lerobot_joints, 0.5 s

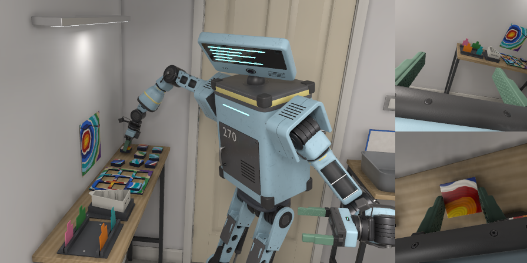R joints -25 107 -30 75 143 -18 173, 282 -764 36, 26 -20 -94, -59 -81 1, 54. L joints -24 27 68 111 128 -83 117, 230 506 258, 77 -63 -7, -63 -78 5, 110. Torso joints 507. Base. Camera 919 1077 782, -49 -82 -31, -87 50 5
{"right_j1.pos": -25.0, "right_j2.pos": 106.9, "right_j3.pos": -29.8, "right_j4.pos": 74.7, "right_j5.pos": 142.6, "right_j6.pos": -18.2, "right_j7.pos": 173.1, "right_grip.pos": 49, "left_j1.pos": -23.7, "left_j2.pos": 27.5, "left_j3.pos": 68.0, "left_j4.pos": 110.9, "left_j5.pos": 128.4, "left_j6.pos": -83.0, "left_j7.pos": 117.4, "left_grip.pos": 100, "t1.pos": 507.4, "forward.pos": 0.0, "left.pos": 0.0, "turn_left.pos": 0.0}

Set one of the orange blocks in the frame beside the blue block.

{"right_j1.pos": -5.0, "right_j2.pos": 112.5, "right_j3.pos": -44.6, "right_j4.pos": 85.7, "right_j5.pos": 142.4, "right_j6.pos": -20.0, "right_j7.pos": 160.7, "right_grip.pos": 40, "left_j1.pos": -23.7, "left_j2.pos": 27.5, "left_j3.pos": 68.0, "left_j4.pos": 110.9, "left_j5.pos": 128.4, "left_j6.pos": -83.0, "left_j7.pos": 117.4, "left_grip.pos": 100, "t1.pos": 507.5, "forward.pos": 0.0, "left.pos": 0.2, "turn_left.pos": 0.0}
